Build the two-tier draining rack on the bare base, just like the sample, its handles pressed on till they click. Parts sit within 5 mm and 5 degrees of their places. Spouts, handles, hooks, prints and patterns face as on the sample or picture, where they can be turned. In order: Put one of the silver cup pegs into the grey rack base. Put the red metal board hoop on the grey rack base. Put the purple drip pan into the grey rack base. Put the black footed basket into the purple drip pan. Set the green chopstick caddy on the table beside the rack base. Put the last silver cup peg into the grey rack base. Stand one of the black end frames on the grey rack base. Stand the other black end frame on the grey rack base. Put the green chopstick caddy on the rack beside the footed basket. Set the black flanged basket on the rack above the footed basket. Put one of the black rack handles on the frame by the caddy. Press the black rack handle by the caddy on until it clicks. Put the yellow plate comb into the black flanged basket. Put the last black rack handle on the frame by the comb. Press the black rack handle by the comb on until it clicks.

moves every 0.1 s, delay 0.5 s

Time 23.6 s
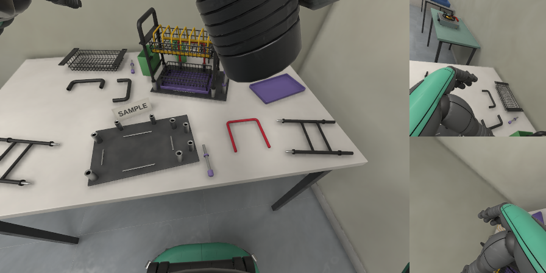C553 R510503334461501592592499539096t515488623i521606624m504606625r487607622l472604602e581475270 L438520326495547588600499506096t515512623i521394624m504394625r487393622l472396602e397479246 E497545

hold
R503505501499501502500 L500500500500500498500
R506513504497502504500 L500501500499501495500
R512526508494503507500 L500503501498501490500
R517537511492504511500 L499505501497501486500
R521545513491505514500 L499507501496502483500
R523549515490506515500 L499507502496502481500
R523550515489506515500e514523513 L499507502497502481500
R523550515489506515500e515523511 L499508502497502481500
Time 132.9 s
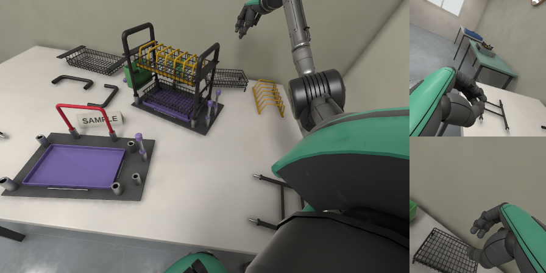C548 R542553436481597517490481598021t515529625i524565626m507565625r490540566l479539560e566547329 L373560265482538591598518512000t516455621i524446625m506448624r491460558l479463554e464605201 E460540

R501555501
R501552501
R501546501500499500500
R500535501
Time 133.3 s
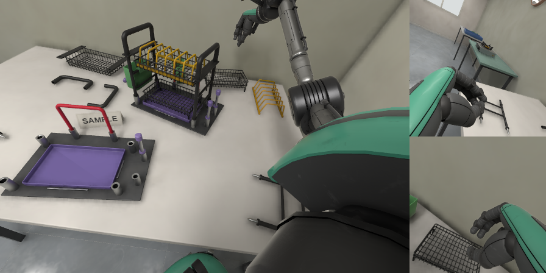C548 R543565436481597517490480598021t515529625i524565626m507565625r490540566l479539560e569553327 L373560265482538591598518512000t516455621i524446625m506448624r491460558l479463554e464605201 E460540

R500524500
R500512500
R500504500
hold
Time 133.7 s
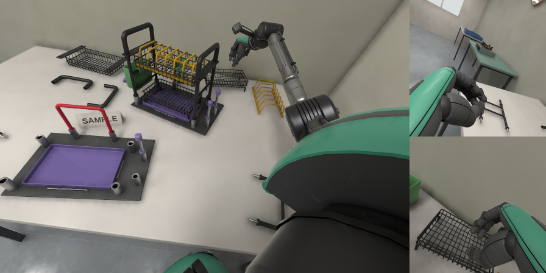C548 R543584437481597518490480597021t515529625i524565626m507565625r490540566l479539560e570560324 L373560265482538591598518512000t516455621i524446625m506448624r491460558l479463554e464605201 E460540

hold
R500508500
R500516500500501499500
R500521500
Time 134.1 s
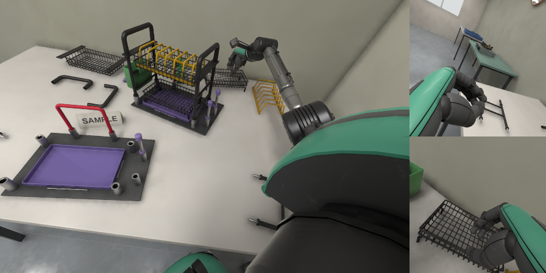C548 R543593437481596518489480597021t515529625i524565626m507565625r490540566l479539560e569563322 L373560265482538591598518512000t516455621i524446625m506448624r491460558l479463554e464605201 E460540

R500520501
R500519501
R500517500
R500514500
R500512500
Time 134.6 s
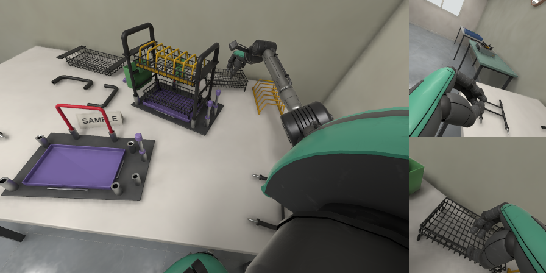C548 R543598437481597518490480597021t515529625i524565626m507565625r490540566l479539560e568565322 L373560265482538591598518512000t516455621i524446625m506448624r491460558l479463554e464605201 E460540

R500508500
R500503500
R500500500
hold
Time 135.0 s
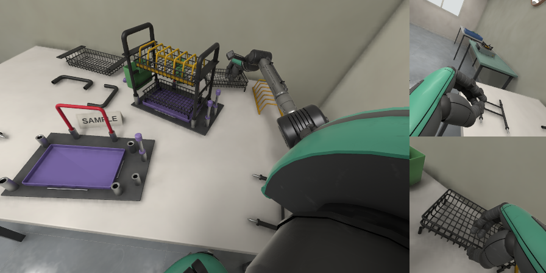C548 R543605437482597518490480597021t515529625i524565626m507565625r490540566l479539560e567567322 L373560265482538591598518512000t516455621i524446625m506448624r491460558l479463554e464605201 E460540

hold
Rt500506500i500494500m500495500
hold
R500500500t500506500i499494500m500494500
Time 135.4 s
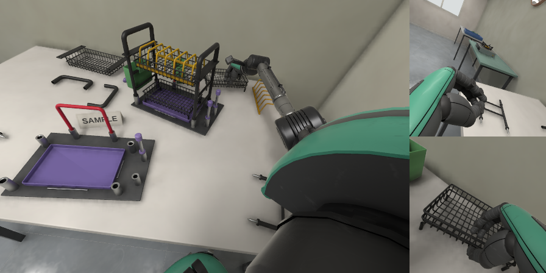C548 R543608437482597518490480597021t515529625i524565626m507565625r490540566l479539560e566567321 L373560265482538591598518512000t516455621i524446625m506448624r491460558l479463554e464605201 E460540

Rt500506500i499493500m500494500
Rt500506500i500494500m500494500
Rt500506500i500493500m500494500
Ri500496499m500494499
Rt500507498i499495498m499498499
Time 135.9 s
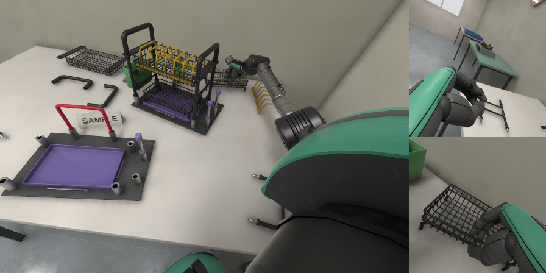C548 R543608437482597518490480597011t515534625i524559626m507560626r490540566l479539560e566567322 L373560265482538591598518512000t516455621i524446625m506448624r491460558l479463554e464605201 E460540

Rt501515494i498492496m499495497r500500497l500501498
Rt503524489i497491495m499493495l501500497
Rt503525489i497491495l501500497
Rm499492495r500500497l501500497
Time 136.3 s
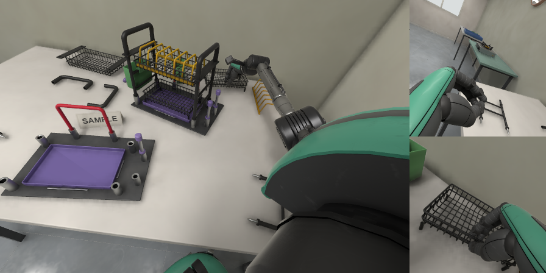C548 R543608437482597518490480597001t515538626i524555627m507554626r490540566l479539560e566567322 L373560265482538591598518512000t516455621i524446625m506448624r491460558l479463554e464605201 E460540

Rt504521491i498489495m499490495
Rt504520492i498488495r500500497l500500498
Rr499500497l500500498
hold
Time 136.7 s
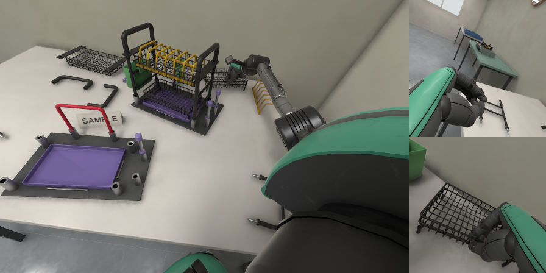C548 R543608437482597518490480598000t514540624i523553626m506554625r491540563l479539557e566567322 L373560265482538591598518512000t516455621i524446625m506448624r491460558l479463554e464605201 E460540

Rr500501497l500501498
hold
R500498499
Rr499501499l500501499
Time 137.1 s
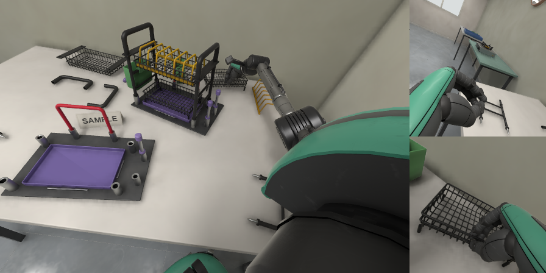C548 R543608437482597518490480598000t514541624i524554626m506555625r491540560l479539555e566567322 L373560265482538591598518512000t516455621i524446625m506448624r491460558l479463554e464605201 E460540

R500499500
hold
Rr500501499l500501499
Rl501499502
Rr500501499
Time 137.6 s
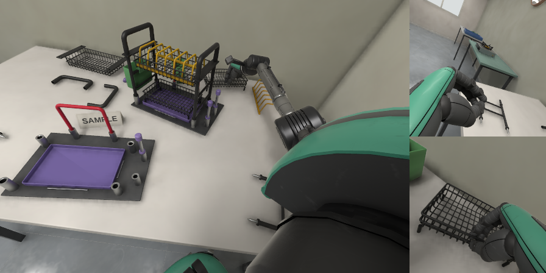C548 R543608437482597518490480597000t514541624i524554626m506555625r491541557l479540552e566567321 L373560265482538591598518512000t516455621i524446625m506448624r491460558l479463554e464605201 E460540

hold
Rl501498501
hold
hold
hold
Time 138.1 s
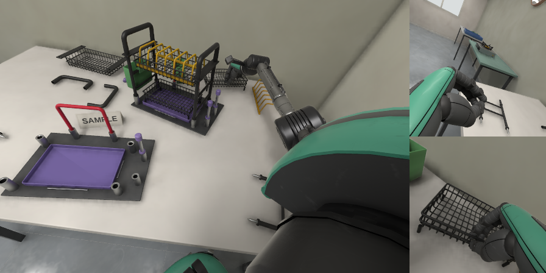C548 R543608437482597518490480598000t514541624i524554626m506555625r490542556l479540553e566567322 L373560265482538591598518512000t516455621i524446625m506448624r491460558l479463554e464605201 E460540

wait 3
R500494499503500500500
R500488498505500501500
R500482497508500501500
R499478498510499502500
R499480498509499501500
R499485498506500501500
R499492498503500501500
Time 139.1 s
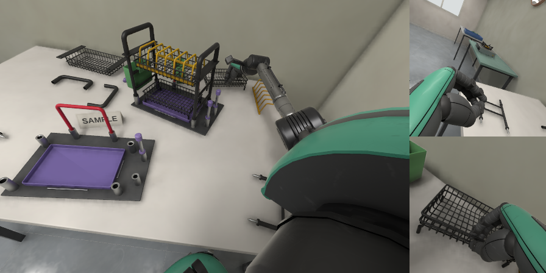C548 R543607437482596520490478597000t514541624i524554626m506555625r490543556l479539553e567567321 L373560265482538591598518512000t516455621i524446625m506448624r491460558l479463554e464605200 E460540

hold
R500499500
hold
R500499500
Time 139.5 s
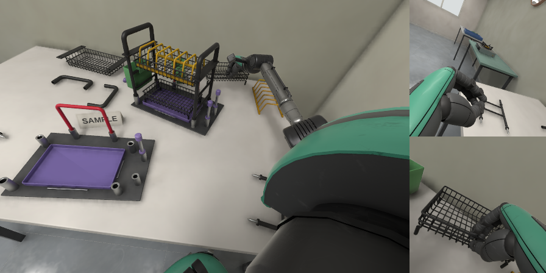C548 R543599437480593532490466594000t514541624i524554626m506555625r490543556l479539553e573570317 L373560265482538591598518512000t516455621i524446625m506448624r491460558l479463554e464605201 E460540

R500495500 L497503497e498501492
R500488500501500500500 L492509491e493502479
R500475499 L485517482e487503458
R500463499 L478524471e483499438
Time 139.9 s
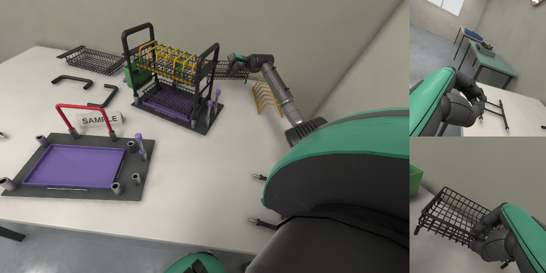C548 R543598437480592532490465593000t514541624i524554626m506555625r490543556l479539553e573570317 L373560265482538591598518512000t516455621i524446625m506448624r491460558l479463554e464605201 E460540

R501456499 L473518463500499499500e477493430
R501457499 L472502459499497499500e470486434
R501464499 L475483472499493499500e466488464
R500473499 L479470496499489500500e464497508
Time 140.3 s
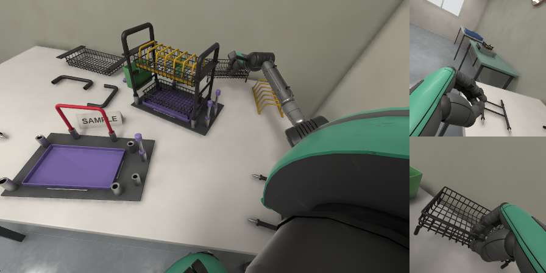C548 R543594437480592533490465593000t514541624i524554626m506555625r490543556l479539553e574569317 L370563262481538591598518512000t516455621i524446625m506448624r491460558l479463554e461605192 E460540

R500484500 L484468512500487500500e470504534
R500494501 L491476514501489502500
L497486507502493502500
L500494502
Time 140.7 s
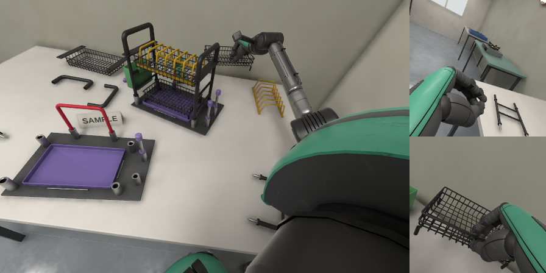C548 R543577437480592533490464593000t514541624i524554626m506555625r490543556l479539553e575564320 L359565248478539590597517516000t516455621i524446625m506448624r491460558l479463554e450601169 E460540

hold
hold
hold
hold
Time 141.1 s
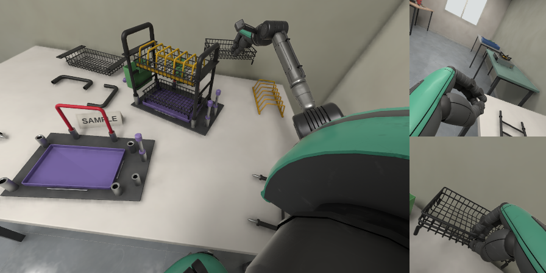C548 R543573437480592533490465593000t514541624i524554626m506555625r490543556l479539553e575562320 L354555252465537586594518530000t516455621i524446625m506448624r491460558l479463554e442603179 E460540

R500499500
B500503497
B500511487
B501522472
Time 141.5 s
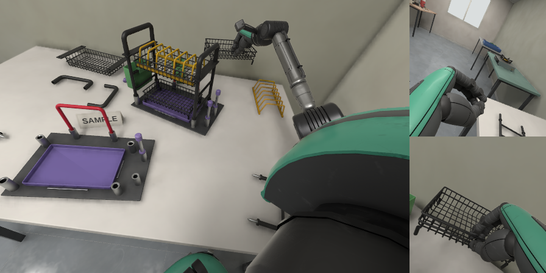C548 R543573437480592533490465593000t514541624i524554626m506555625r490543556l479539553e575563320 L354555252464537586593518531000t516455621i524446625m506448624r491460558l479463554e442603180 E460540

B502534456
B502544443
B503551433
B504556426
B505559422
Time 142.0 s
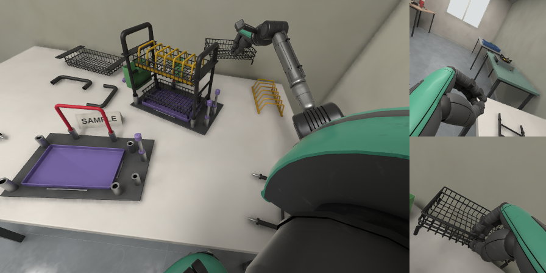C548 R543574437479592533490465593000t514541624i524554626m506555625r490543556l479539553e574562318 L354555252464537586593519531000t516455621i524446625m506448624r491460558l479463554e440603180 E460540

B504560422
B504558425
B503553431
B503546440
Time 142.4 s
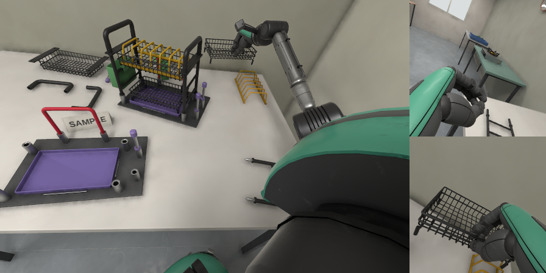C548 R543573437479592533490465593000t514541624i524554626m506555625r490543556l479539553e575562320 L354555252464537586593518531000t516455621i524446625m506448624r491460558l479463554e442603180 E460540

B502536452
B501525467
B500513482
hold
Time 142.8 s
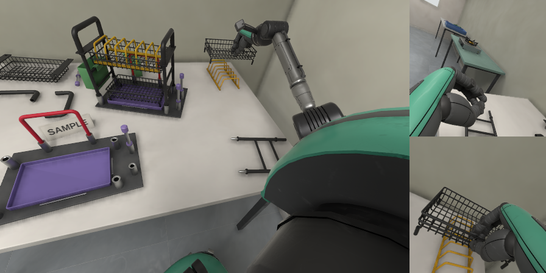C548 R543573437479592533490464593000t514541624i524554626m506555625r490543556l479539553e576563318 L354555252464537586593518531000t516455621i524446625m506448624r491460558l479463554e440603181 E460540

hold
hold
hold
hold
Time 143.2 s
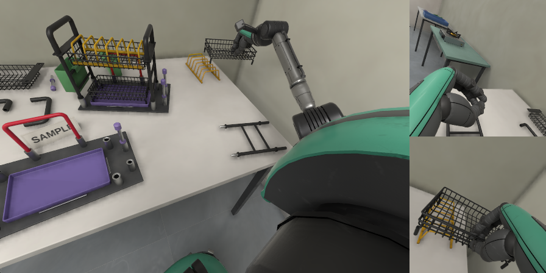C548 R543573437480592533490464593000t514541624i524554626m506555625r490543556l479539553e576563320 L354555252465537586593518531000t516455621i524446625m506448624r491460558l479463554e443603181 E460540

hold
hold
R500499499
R495496493500498501500
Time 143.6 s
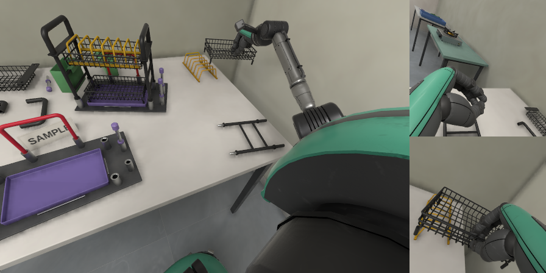C548 R543573437479592533490465593000t514541624i524554626m506555625r490543556l479539553e575562320 L354555252464537586593519531000t516455621i524446625m506448624r491460558l479463554e442603180 E460540

R490491484500496502500
R482486473499494504500
R477483464499492505500
R474483456499489504500
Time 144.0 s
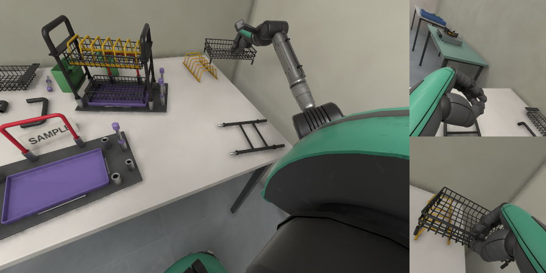C548 R543573437480592533490465593000t514541624i524554626m506555625r490543556l479539553e575562320 L354555252464537586593518531000t516455621i524446625m506448624r491460558l479463554e442603180 E460540

R473485452499488503500
R473489449498488502500
R473493448498488501500
R474497448498488500500
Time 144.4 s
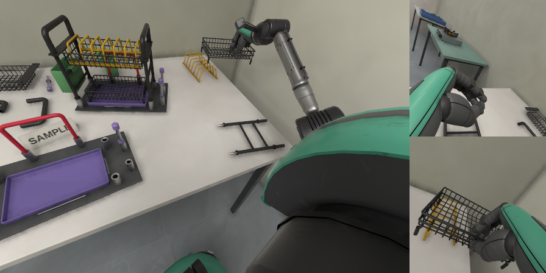C548 R538569429474592531486465593000t514541624i524554626m506555625r490543556l479539553e579565317 L354555252464537586593518531000t516455621i524446625m506448624r491460558l479463554e442603180 E460540

R474499448498488500500
R473501448497489500500
R473502449497490500500
R472504449497491500500
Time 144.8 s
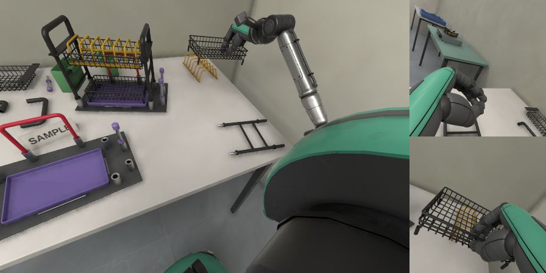C548 R527564410467591526473465590000t514541624i524554626m506555626r490543556l479539553e584570310 L354555252464537586593518531000t516455621i524446625m506448624r491460558l479463554e442603180 E460540

R471505450498492500500
R469506451498493500500
R466505453498494500500
R463505456498494501500
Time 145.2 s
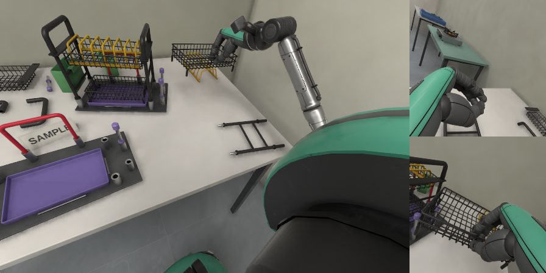C548 R516563390464591518460467585000t514541624i524554626m506555625r490543556l479539553e585575304 L354555252464537586593518531000t516455621i524446625m506448624r491460558l479463554e442603180 E460540

R460505460498495501500
R457505464499496502500
R454505467500497502500
R452504470501498503500
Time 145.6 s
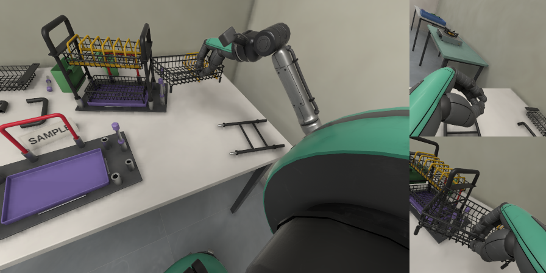C548 R504565370462592512451469582000t514541624i524554626m506555626r490543556l479539553e585579300 L354555252464537586593518531000t516455621i524446625m506448624r491460558l479463554e442603180 E460540

R452503471
R452502471502500503500
R452502470503500503500
R454502467504501503500
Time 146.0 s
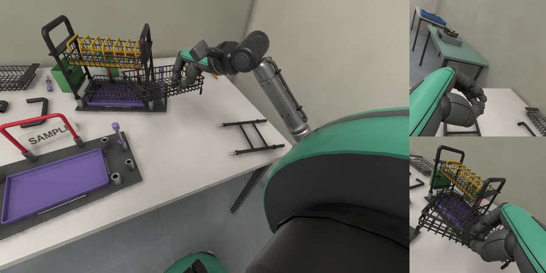C548 R486567354461592508447470579000t514541624i524554626m506555626r490543556l479539553e581580303 L354555252464537586593518531000t516455621i524446625m506448624r491460558l479463554e442603180 E460540

R457502463505502503500
R461502458505503503500
R465503455506504502500
R468505452506505501500
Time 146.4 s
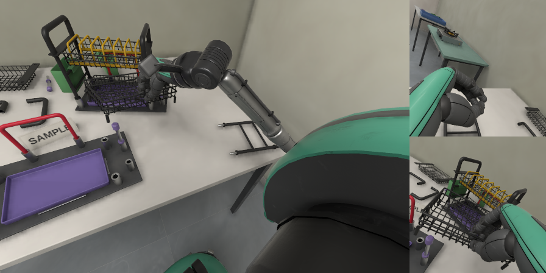C548 R469569344459591509447468578000t514541624i524554626m506555626r490543556l479539553e571582308 L354555252464537586593518531000t516455621i524446625m506448624r491460558l479463554e442603180 E460540

R470509452506506500500
R471516454505507498500
R472523457503508496500e458506480
R473530460500508494500e461505478
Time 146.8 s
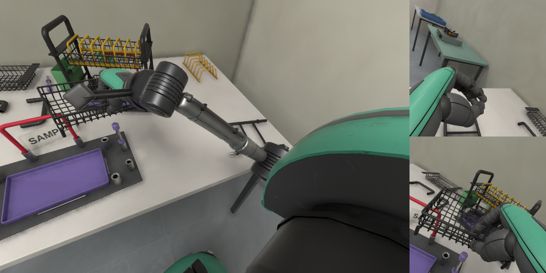C548 R449570327456588517450461577000t514541624i524554626m506555625r490543556l479539553e549589307 L354555252464537586593518531000t516455621i524446625m506448624r491460558l479463554e442603180 E460540

R475535465496508494500e467505475
R479538472494506494500e477505475
R484538479494505495500e486505479
R491532488496503497500
